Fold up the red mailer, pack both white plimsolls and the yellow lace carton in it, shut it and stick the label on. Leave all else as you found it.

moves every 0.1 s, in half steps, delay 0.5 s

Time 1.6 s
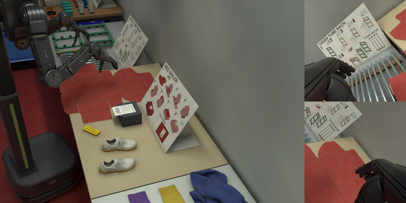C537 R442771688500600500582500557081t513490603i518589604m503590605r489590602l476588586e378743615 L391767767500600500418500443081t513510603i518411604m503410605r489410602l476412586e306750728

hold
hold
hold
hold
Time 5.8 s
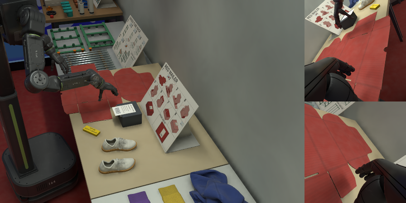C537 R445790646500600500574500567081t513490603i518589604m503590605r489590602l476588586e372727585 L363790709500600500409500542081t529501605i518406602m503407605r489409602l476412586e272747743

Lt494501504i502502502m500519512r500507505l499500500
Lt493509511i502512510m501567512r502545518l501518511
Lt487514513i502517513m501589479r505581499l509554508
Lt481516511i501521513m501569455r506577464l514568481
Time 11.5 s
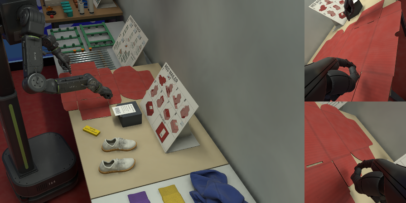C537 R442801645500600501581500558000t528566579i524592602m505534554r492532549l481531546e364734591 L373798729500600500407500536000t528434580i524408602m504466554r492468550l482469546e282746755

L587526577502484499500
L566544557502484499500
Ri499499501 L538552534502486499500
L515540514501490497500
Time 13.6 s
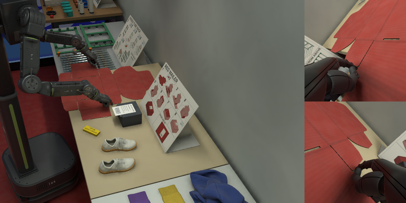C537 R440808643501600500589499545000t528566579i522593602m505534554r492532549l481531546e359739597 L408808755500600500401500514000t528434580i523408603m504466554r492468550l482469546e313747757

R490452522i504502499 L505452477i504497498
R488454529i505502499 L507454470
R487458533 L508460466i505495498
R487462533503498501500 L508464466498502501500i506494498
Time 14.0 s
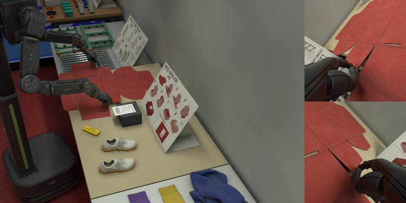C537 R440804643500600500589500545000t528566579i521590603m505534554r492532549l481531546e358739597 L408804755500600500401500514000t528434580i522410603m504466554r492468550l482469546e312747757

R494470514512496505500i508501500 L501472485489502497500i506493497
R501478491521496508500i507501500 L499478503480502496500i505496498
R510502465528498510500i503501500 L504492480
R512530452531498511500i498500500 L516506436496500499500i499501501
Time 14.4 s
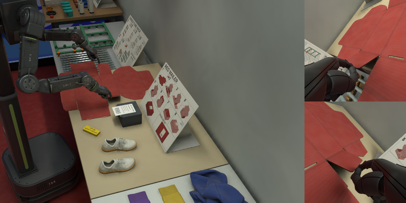C537 R439796647501600500590499544000t528566579i520591602m505534554r492532549l481531546e356739597 L409795751501600500401501513000t528434580i521412603m504466554r492468550l482469546e312747756

R513558450533500511500i496500500 L526520402504500501500i497503502e533508460
R511574457533500511500e546474473 L531530394509500501500e540508454
R508576472535502510500 L530544402509500501500i498502501
R503566489532502509500 L525560414507500502500
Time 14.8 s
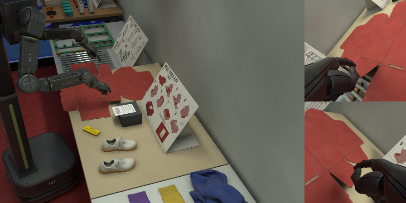C537 R439791649498600508589498545000t528566579i528592602m505534554r492532549l481531546e356738595 L410791748502600493401503514000t528434580i527405600m504466554r492468550l482469546e312747756

R499542498523502505500e518514517 L516568438507500502500
L508566458507500502500
L502544479
hold
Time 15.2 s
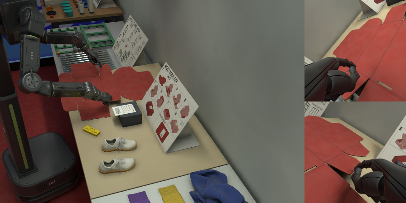C537 R441803641490594531589495545000t528566579i524593602m505534554r492532549l481531546e365731588 L416796730501600496401502514000t528434580i525407602m504466554r492468550l482469546e319749747

hold
L498506501
Li501502501
Li501502501
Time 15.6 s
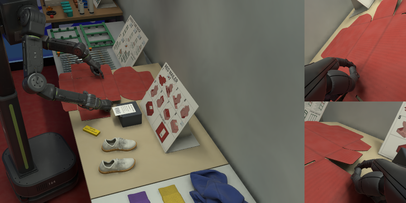C537 R441809641488591540589492544000t528566579i524593602m505534554r492532549l481531546e367733590 L418807721500600499401500514000t528434580i524407602m504466554r492468550l482469546e323749740

Li501502501
R496500501503502501500 Li502502501
R492504501
R490506503503502501500 Li502502500
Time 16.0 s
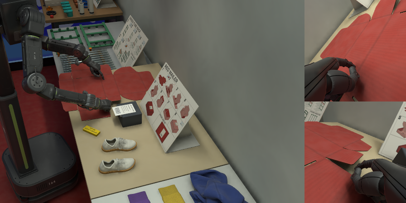C537 R441809641488591540589492544000t528566579i524593602m505534554r492532549l481531546e367733590 L418807721501600499401501514000t528434580i523406601m504466554r492468550l482469546e323749739

R490504509502502499500
R492498515 L496506501501502504500i502502500
R493490517497500499500 Li502503501
R494478521491500499500
R490464528486500496500 Li503504501
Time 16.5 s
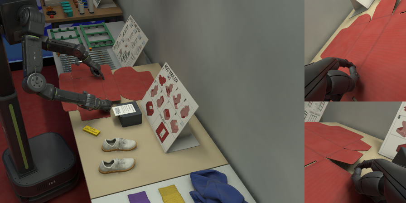C537 R440809641488590542590492543000t528566579i524593602m505534554r492532549l481531546e366733590 L418807721502600499401502514000t528434580i523407602m504466554r492468550l482469546e323749739

R489452543481496493500
R483442560477488488500 Li503504502
R481440573470484486500 Li503503501
R477450581466484486500i501499500 Li503503502
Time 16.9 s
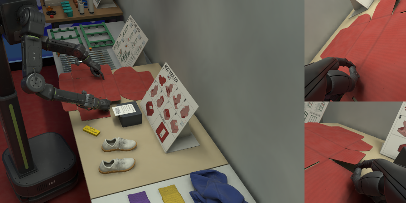C537 R439809643488590542590492542000t528566579i524593602m505534554r492532549l481531546e366733590 L418807721502600499401502514000t528434580i523407601m504466554r492468550l482469546e323749739

R480468582466486486500 Li503504502
R482492583470482486500
R484518576474476489500
R488538562479474492500i502501500 Li502505501
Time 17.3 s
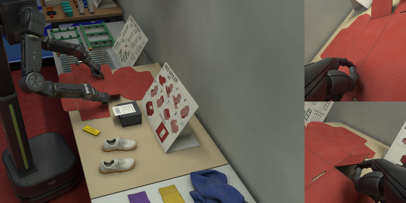C537 R437802650490594532589494546000t528566579i523593602m505534554r492532549l481531546e365731588 L419807721502600500401502514000t528434580i524407601m504466554r492468550l482469546e323749739

R491548545486480494500 L496486508499500503500
R495546529492488496500 L492450521492500501500
R495534516i501501500 L485424545485502499500
R494518508 L476422569482502495500i498498500e466490578
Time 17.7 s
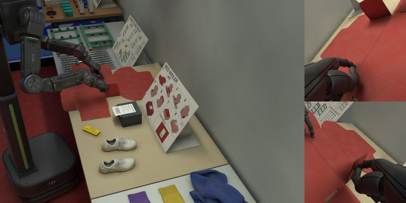C537 R433796666497600509582497557000t528566579i523591602m505534554r492532549l481531546e362741600 L418807721502600499401502514000t528434580i525407602m504466554r492468550l482469546e323749739

L470444591481502493500i498497499e461484590
L469470606481502493500i498497499
L468490611479502494500
Ri501498501 L467502613480500496500
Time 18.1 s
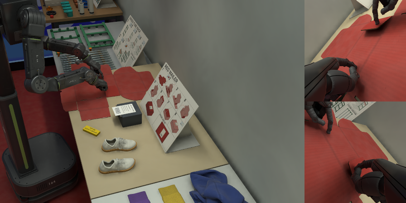C537 R433803673500600500576500565000t528566579i525592602m505534554r492532549l481531546e364744605 L418805722501600498401502514000t528434580i526411603m504466554r492468550l482469546e322750740

L469526600480500496500
Ri501498500 L476556577481500493500
L483578547477500493500
Ri501497500 L494580521472500492500
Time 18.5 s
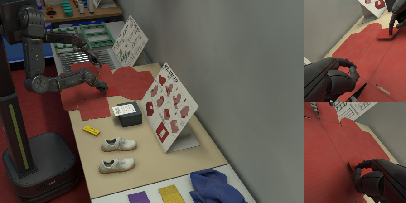C537 R432805674501600501575499566000t528566579i524594601m505534554r492532549l481531546e364745606 L413794738505599485401507515000t528434580i525408602m504466554r492468550l482469546e314746758

L499562504474500491500
L499534498484500495500
Ri501498501
hold
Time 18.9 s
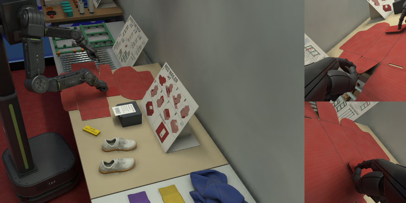C537 R432805674501600501575499566000t528566579i524594601m505534554r492532549l481531546e364745606 L408800755508596473402512514000t528434580i524408602m504466554r492468550l482469546e312743765

hold
Ri501497502
hold
Ri501496502
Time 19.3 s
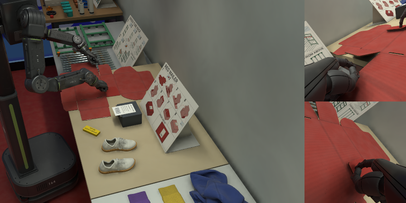C537 R432805674501600501575499566000t528566579i524594601m505534554r492532549l481531546e364745606 L408810756512591459402518512000t528434580i524408602m504466554r492468550l482469546e316744761

L499502496497500499500
L499506492497498499500
L500506487497498499500
L503502482
L503494482500500500500
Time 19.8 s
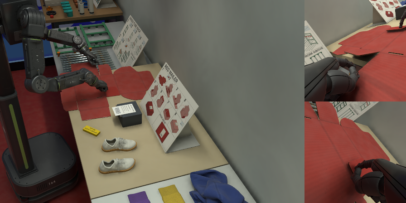C537 R432805674501600501575498566000t528566579i524594602m505534554r492532549l481531546e364745606 L408810756511591459402518512000t528434580i524408602m504466554r492468550l482469546e316744761

L505484482504500501500
Ri501496501 L505470477511500503500
L509456468516500505500
L513444450523500507500
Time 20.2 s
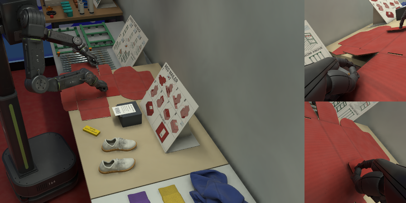C537 R432805674501600501575498566000t528566579i524593602m505534554r492532549l481531546e364745606 L409811754512590458402518511000t528434580i524408602m504466554r492468550l482469546e317745760

Ri500495501 L518436431528502508500
L522440417532500509500
L527452412535500510500
Ri501494502 L527478407532498509500
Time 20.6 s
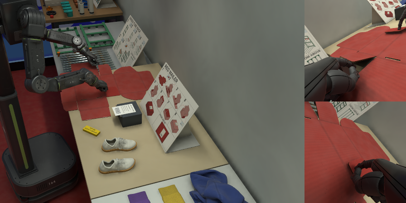C537 R432805674501600501575498566000t528566579i524593602m505534554r492532549l481531546e364745606 L410808751511592462402517512000t528434580i524408602m504466554r492468550l482469546e315745761

L526502410530500507500
L521528422525500507500
R497496497 L516542438521500506500i501498500
R497460497499496503500 L510546459i502498500
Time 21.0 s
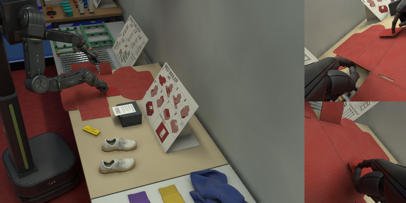C537 R432805674501600501575498566000t528566579i524593601m505534554r492532549l481531546e364745606 L413798739506598479401509514000t528434580i524408602m504466554r492468550l482469546e314745760

R494420494498494501500i500493503 L505542475
R475400489498492501500 L501528489i501498499
R450410480498490501500i499502500 L499504496
R421444470500490500500i500505498 L495462504500504500500
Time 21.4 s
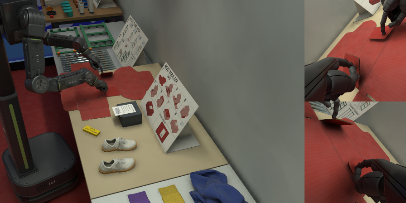C537 R432805674501600501575499566000t528566579i525593601m505534554r492532549l481531546e364745606 L418800723500600498401501515000t528434580i524408602m504466554r492468550l482469546e323748746

R400480462500490500500i500505498 L491422505500508500500
R388504458500490500500i500503499 L471402503500510500500i501501500
R384512457501490502500 L444408497500510500500i500503501
R384516457501490502500 L414444487500510500500
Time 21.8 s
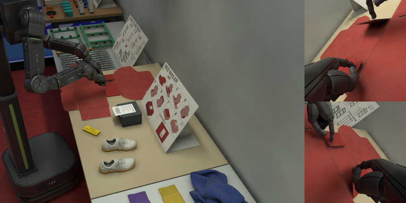C537 R430792672501600500573499569000t528566579i525586604m505534554r492532549l481531546e364742602 L419805720500600500401500515000t528434580i525405601m504466554r492468550l482469546e324749742

R387518454500490500500 L393480481501510502500
R398520442500490500500 L383506476501510502500i499501500
R415518430500490500500 L385514474498510501500
R447514431 L405514478498508501500
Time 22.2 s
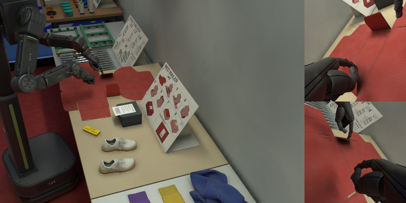C537 R413789666501600500568499573000t528566579i525592602m505534554r492532549l481531546e353735592 L416792720501600500402501519000t528434580i525405601m504466554r492468550l482469546e322748745

R475510441498494501500 L430510484
R495510451 L446508490501504502500
R504510453e494476489 L453508492501504502500
R503510451499496503500e434502529 L451508492500504500500
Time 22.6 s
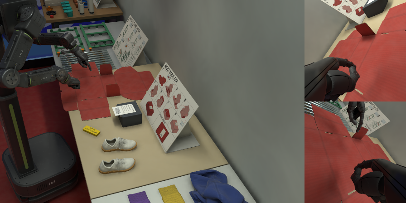C537 R394792657501600501564499577000t528566579i524592602m505534554r492532549l481531546e339722584 L398788717501600501403500525000t528434580i524408602m504466554r492468550l482469546e308750749

R505510431500494500500e405512551 L432512503500506500500
R508512412500492500500e418512551 L409516518500508500500
R512524398501490497500e457510530 L408520548500510500500
R516540398499490498500e484522524 L422520577498510501500
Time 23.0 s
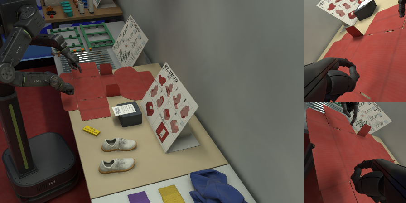C537 R389794645500600500561500579000t528566579i524592602m505534554r492532549l481531546e337710577 L384790714500600500404500528000t528434580i524408602m504466554r492468550l482469546e293750751

R516556424500490500500e498538526 L438520597499508503500
R511562455500490500500e510544524 L448518607501508502500
R505548482 L452530607501508502500
L456542600500510500500
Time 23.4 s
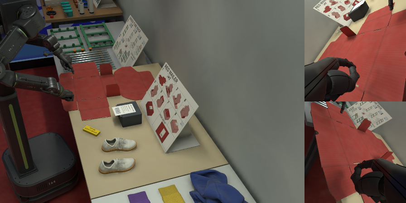C537 R390797630500600500557500582000t528566579i524592602m505534554r492532549l481531546e324712584 L370793717501600500405501533000t528434580i524408602m504466554r492468550l482469546e281745756

L467556575500510500500
L481562546500508500500
R498502507 L493548513500506500500
R496504514 L502526493
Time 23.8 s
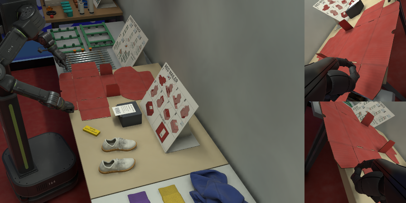C537 R392807619500600501553499585000t528566579i524592602m505534554r492532549l481531546e325718588 L360797734500600500407500538000t528434580i524408602m504466554r492468550l482469546e272733771

R495502516 L505508484
R494502514 L504502486
R497498509 L503496491
R498492507i502501499 L502490493i501499500
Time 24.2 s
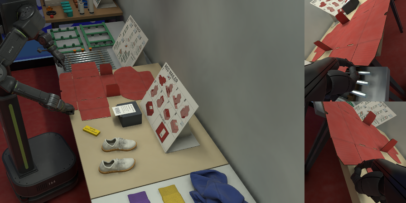C537 R392808619500600501552499585000t528566579i524592602m505534554r492532549l481531546e326719588 L355806745500600500409500542000t528434580i524408602m504466554r492468550l482469546e272729777

R500482506i503502499 L503480495i502497499
R500470506i503504498e486490502 L500468494i503496499
R497460509i504504498e480486504 L501460489
R494454514i504505498e478482503 L503454482i504495498
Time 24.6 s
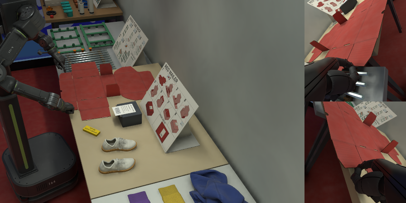C537 R391808622500600501553499585000t528566579i522591603m505534554r492532549l481531546e325719589 L356808742500600500410500543000t528434580i522410602m504466554r492468550l482469546e273731776

R492454521i504505498 L507454477
R491456526i505506498 L510454472i505494498
R489460533i505507498 L510458465i505493498
R490464535i506508497 L509462463
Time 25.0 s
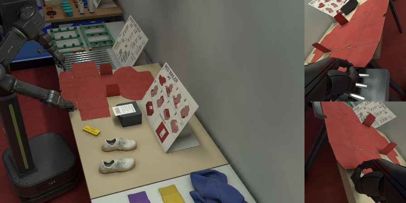C537 R392804622500600500553500585000t528566579i522588603m505534554r492532549l481531546e324718588 L356804742500600500410500543000t528434580i522411603m504466554r492468550l482469546e273730776

R493472519509498503500e496488495 L504472480489502499500i507489495
R502482493521498508500i506508497e510492486 L501480502480502496500i505491496
R513506467528498510500i503505498e521514493 L507492483i503494497
R516536451532498509500i502505498e532536500 L519506441495500497500i501497499
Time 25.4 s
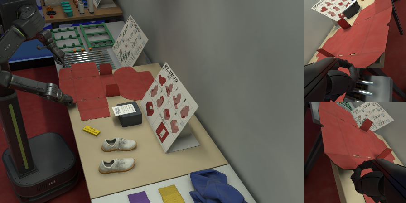C537 R390796626500600500553500585000t528566579i522587603m505534554r492532549l481531546e320714589 L357796738501600500410500543000t528434580i522414604m504466554r492468550l482469546e271729776

R518564450532500509500i501502499e543556509 L529518405504500501500i501498499
R516580457532500509500 L531526394507500502500i500499499
R509584476535500510500i500501500 L531542398507500502500
R504576492533500511500 L529558411507500502500i499501500
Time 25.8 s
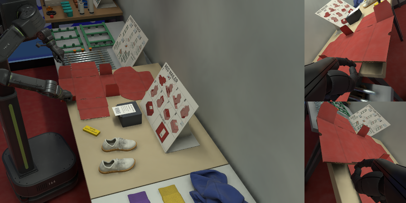C537 R389791628497600508553495585000t528566579i528595600m505534554r492532549l481531546e318712588 L358791735502600493410505543000t528434580i528403600m504466554r492468550l482469546e271728777

R499552503523500507500i499498501 L519568433509500501500i499501500
Ri498495502 L511566457509500501500i498503502
Ri498495502 L505546475i498503502
Ri498497501 L501524491i499501501
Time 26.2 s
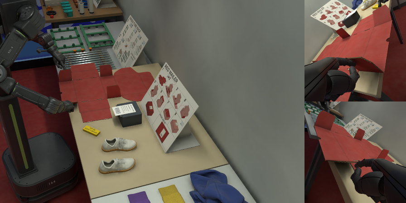C537 R392803620492596528553480583000t528566579i528598599m505534554r492532549l481531546e325721590 L362795720502600494410504543000t528434580i528403600m504466554r492468550l482469546e275738767

Ri498498501 Li499501500
hold
Ri499499500
hold
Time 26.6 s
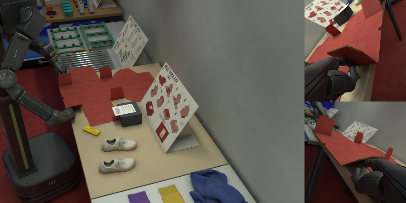C537 R392811620488590541554471579000t528566579i526594601m505534554r492532549l481531546e334730594 L366807708500600500410500543000t528434580i525407602m504466554r492468550l482469546e281747752

hold
R503500501
Li501501500
hold
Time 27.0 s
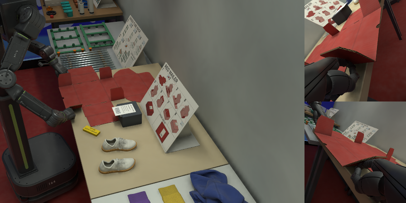C537 R392811620488591541554471579000t528566579i524592602m505534554r492532549l481531546e334730593 L366808707501600500410501543000t528434580i524407602m504466554r492468550l482469546e281747751

Li501501501
Li501502501
Ri501501500
hold
R512500490500498500500
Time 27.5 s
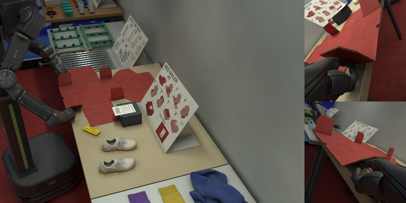C537 R392811620488591541554471579000t528566579i523591602m505534554r492532549l481531546e334730593 L366808707501600500410501543000t528434580i524407601m504466554r492468550l482469546e281747752

R533502466503492501500i501501500
R555504443503486501500e586506473
R568506430503484501500e608504470
R561504441500486500500i500499500 Li500502501
